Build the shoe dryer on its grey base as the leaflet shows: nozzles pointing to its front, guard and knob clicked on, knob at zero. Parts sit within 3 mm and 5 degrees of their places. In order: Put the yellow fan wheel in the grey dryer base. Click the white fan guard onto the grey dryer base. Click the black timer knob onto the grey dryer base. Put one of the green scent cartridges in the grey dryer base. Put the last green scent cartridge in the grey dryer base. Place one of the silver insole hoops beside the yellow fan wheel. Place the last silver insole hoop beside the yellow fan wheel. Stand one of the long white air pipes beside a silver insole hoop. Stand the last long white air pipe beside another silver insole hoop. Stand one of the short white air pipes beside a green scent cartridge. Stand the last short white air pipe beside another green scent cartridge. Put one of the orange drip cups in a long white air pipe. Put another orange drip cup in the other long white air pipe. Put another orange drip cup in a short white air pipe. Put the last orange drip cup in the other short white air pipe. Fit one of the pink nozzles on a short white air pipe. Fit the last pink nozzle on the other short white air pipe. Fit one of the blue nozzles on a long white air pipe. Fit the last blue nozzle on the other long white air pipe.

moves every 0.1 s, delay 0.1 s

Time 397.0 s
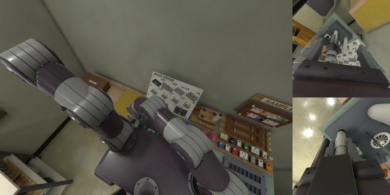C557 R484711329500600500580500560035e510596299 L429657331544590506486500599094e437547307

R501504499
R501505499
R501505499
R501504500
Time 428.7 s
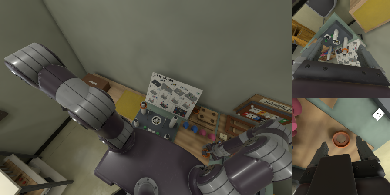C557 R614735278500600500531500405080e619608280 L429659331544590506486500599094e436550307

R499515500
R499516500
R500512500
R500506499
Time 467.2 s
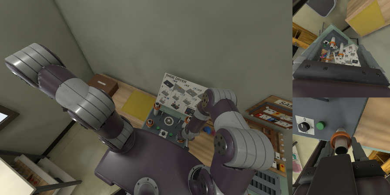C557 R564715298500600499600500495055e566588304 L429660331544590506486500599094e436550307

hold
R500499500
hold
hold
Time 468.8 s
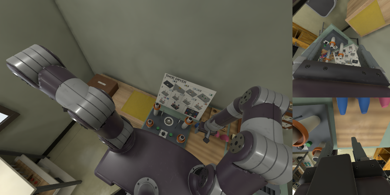C557 R597703306499600499594501466056e592577295 L429661331544590506486500599094e435551307

R521506503501502499500
R519505503501503499500
R519506502
R529510505500503500500
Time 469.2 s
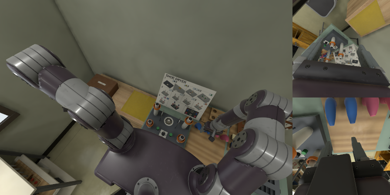C557 R607707307500600500592500461056e598581295 L429661331544590506486500599094e435551307

R542513508500504500500
R547515509500503499500
R549516509500502499500
R546516508
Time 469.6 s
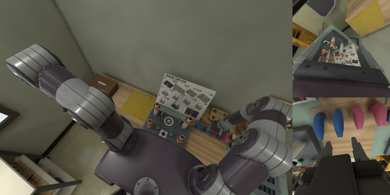C557 R623713311500600500590500457056e607590293 L429661331544590506486500599094e435551307

R541517508500501499500
R529518505
R515518502
R507512501
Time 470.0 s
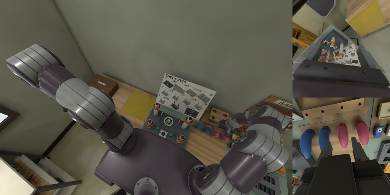C557 R640721314499600499590500456056e614603291 L429661331543590506486500599094e435551307

hold
hold
hold
R498509501501501500500
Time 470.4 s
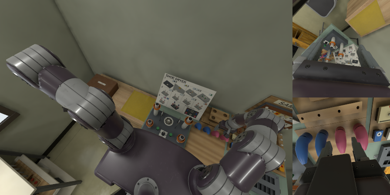C557 R642724315500600499590500456056e615607291 L429661331543590506486500599094e435551307

R498519502501502500500
R499525501500502500500
R500527500
R499525498
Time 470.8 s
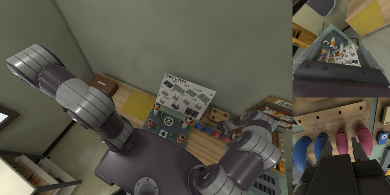C557 R641731316500600499589500454056e615614291 L429661331543590506486500599094e435551307

R500521498
R500517499
R500512499
R500506499
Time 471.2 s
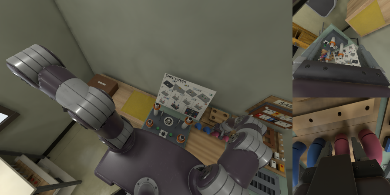C557 R641741315500600499589500454056e614625291 L429661331543590506486500599094e435551307

hold
hold
R499499499500500500460
R499499499500500500460
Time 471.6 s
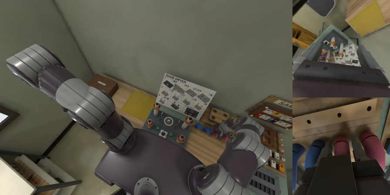C557 R641743315500600500589500454056e614627290 L429661331543590506486500599094e435551307

R500499499500500500460
hold
hold
hold
R500486500
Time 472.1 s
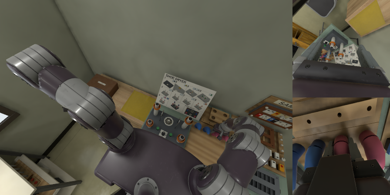C557 R641743315500600499589500454040e614626290 L429661331543590506486500599094e435551307

R499471499
R495459498
R490453496500501500500
R481452494500503501500
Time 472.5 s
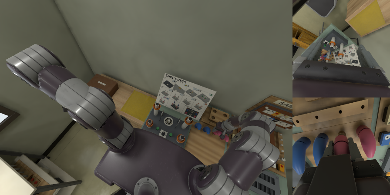C557 R640729315501600500589499454040e614614291 L429661331543590506486500599094e435551307

R472456492499504501500
R465462490499505501500
R460467488500505501500
R457471488500505501500
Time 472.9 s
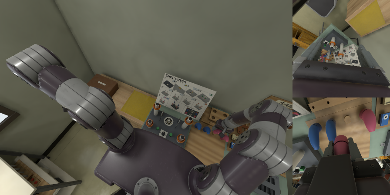C557 R627711312501600500585499448040e609592292 L429661331543590506486500599094e435551307

R455473487499505501500
R454474486499504502500
R454475487500503502500
R454475488500502501500
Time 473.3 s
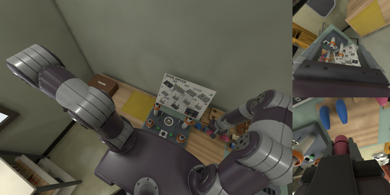C557 R608700307501600500582499442040e598577292 L429661331543590506486500599094e435551307

R453476489
R451479491499499501500
R449482494499497501500
R448485498500495501500
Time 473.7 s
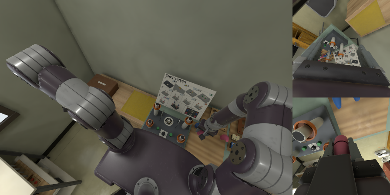C557 R588690303501600500582499442040e584565291 L429661331543590506486500599094e435551307

R448489500500494501500
R447493504500493501500
R447497507500492502500
R447500510500492502500
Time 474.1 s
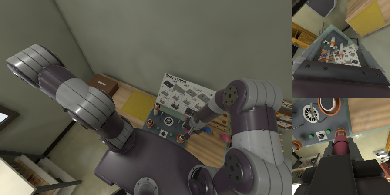C557 R566685305501600500587499450040e566560290 L429661331543590506486500599094e436551307

R449503513500493501500
R450505518500495501500
R450508519500496501500
R451510520
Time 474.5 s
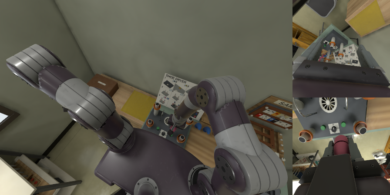C557 R546687310501600500591499458040e549562294 L429661331543590506486500599094e436551307

R452511521500500502500
R453511522500501502500
R454511521501502501500
R457512520501503501500
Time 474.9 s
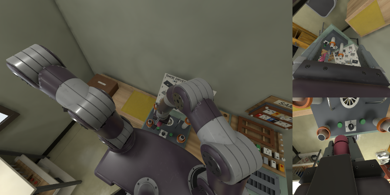C557 R523692321501600499591498458040e535569297 L429661331543590506486500599094e436551307

R463513517501504502500
R475515511
R487516505500501501500
R495511502
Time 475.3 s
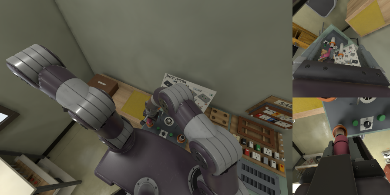C557 R510699327501600499589499455040e526578300 L429661331544590506486500599094e436551307

hold
hold
R500499499
hold
R502500500
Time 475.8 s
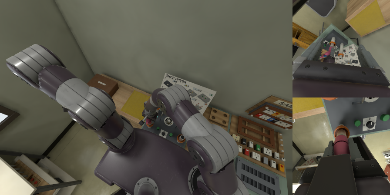C557 R509701328500600499589500454040e525581301 L429661331544590506486500599094e436551307

R503502500500501500500
R502503500
R501503499
R501504499
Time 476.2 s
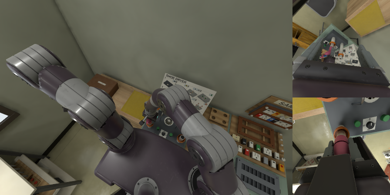C557 R509702328500600499589499454040e525582301 L429661331544590506486500599094e436551307

R501505499
R501505499
R501505499
R501505499
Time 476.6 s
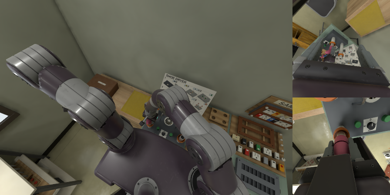C557 R510704328500600499589499454040e525584302 L429661331544590506486500599094e436551307

R501504499
R500504499
R500505500
R501505500
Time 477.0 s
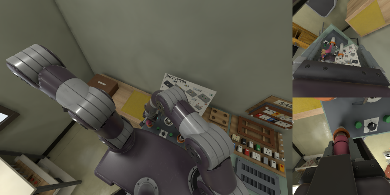C557 R510707328500600499589499454040e524586302 L429661331544590506486500599094e436551307

R501505499
R501505499
R501504499
R501499499
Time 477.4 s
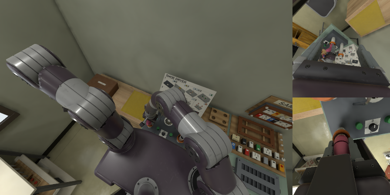C557 R510709328500600499589499454040e524588303 L429661331544590506486500599094e436551307

hold
hold
hold
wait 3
R500499499500500500525
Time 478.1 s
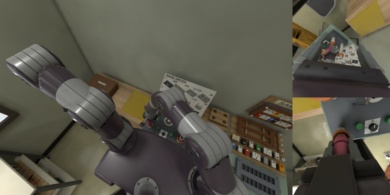C557 R510709328500600499589499454040e524588303 L429661331544590506486500599094e436551307

hold
hold
hold
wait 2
R501485499
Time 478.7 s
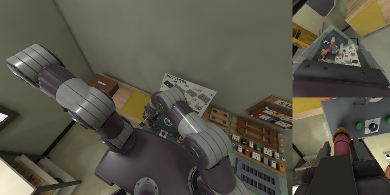C557 R510709328500600499589499454065e524588303 L429661331544590506486500599094e436551307

R502470499
R505459498
R511453496500499500500
R521458494
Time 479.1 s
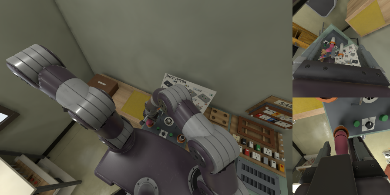C557 R510698328500600500589500454065e526578300 L429661331544590506486500599094e436551307

R533466491500498500497
R544478488
R551489486499499499500
R555497486
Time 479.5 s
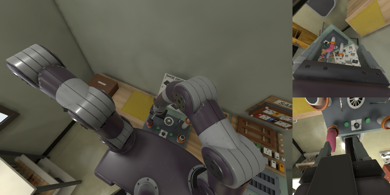C557 R523683325499600501590501456062e536564295 L429661331544590506486500599094e436551307

R556502485499501499500
R556506485500502499500
R554508485500503499500
R555508484499504499500
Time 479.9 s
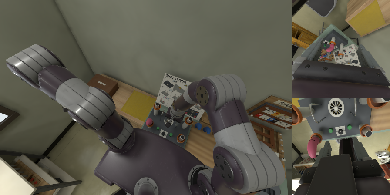C557 R546683319499600500589501455062e551561294 L429661331544590506486500599094e436551307

R555508484500505498500
R556508484500506498500
R556508485500506499500
R556509485500506499500
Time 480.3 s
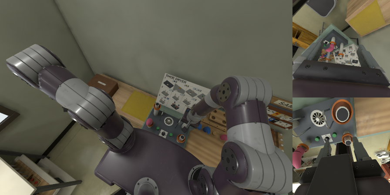C557 R569687312499600500586500449062e567562294 L429661331544590506486500599094e436551307

R555510486500506499500
R556510487499505499500
R556511488499504499500
R556514490500503498500
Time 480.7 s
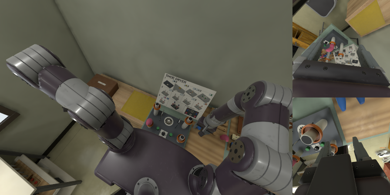C557 R593692307499600500581501442062e585567291 L429661331544590506486500599094e435551307

R555516491
R554517494
R555518496500498499500
R553520499500496499500
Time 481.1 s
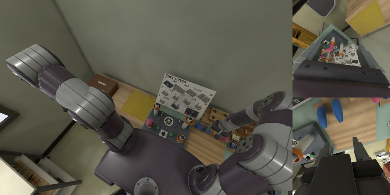C557 R616698304499600500580501440062e601575288 L429661331544590506486500599094e435551307

R551522501500496499500
R551524503500495499500
R550526504500493498500
R548526504500493498500
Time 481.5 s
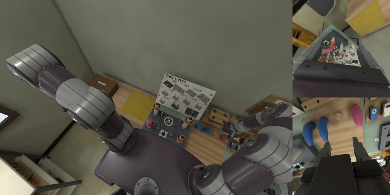C557 R638708305499600500583501445062e614589285 L429661331544590506486500599094e435551307

R543526504500494499500
R530525503500495499500
R516523501
R506514500
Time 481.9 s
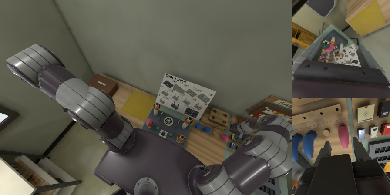C557 R655720307499600499588501453062e621607283 L429661331543590506486500599094e435551307

hold
hold
hold
R499509499
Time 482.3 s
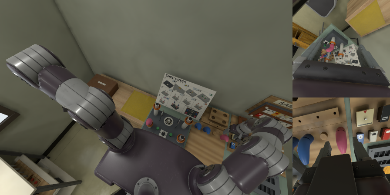C557 R657724308500600500589500454062e621612283 L429661331543590506486500599094e435551307

R499519499
R499526499
R500527499
R499526499
